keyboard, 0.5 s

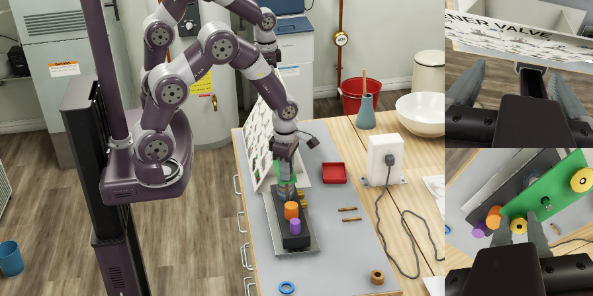R 105 940 1308, 0 100 1, 42 -1 91, 25. L 81 818 1664, 0 100 0, 7 0 -100, 94. Base. Camera 1131, -5 54 84, 100 9 0

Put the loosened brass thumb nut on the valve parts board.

R> d19 r31 s10 e11 x8
